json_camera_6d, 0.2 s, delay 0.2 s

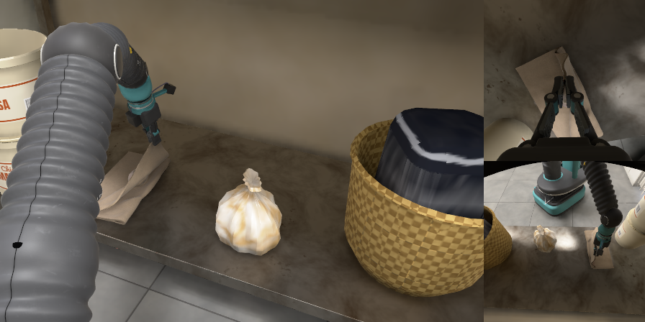R -246 -63 1122, 7 64 77, 77 45 -44, 3. Camera 870, 5 -82 -57
{"arm": {"position": [-0.246, -0.063, 1.122], "rotation": [0.631, -0.625, 0.460, 0.773, 0.454, -0.443], "gripper": 0.003}}

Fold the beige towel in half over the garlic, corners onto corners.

{"arm": {"position": [-0.299, -0.083, 1.158], "rotation": [0.398, -0.811, 0.430, 0.913, 0.301, -0.277], "gripper": 0.005}}
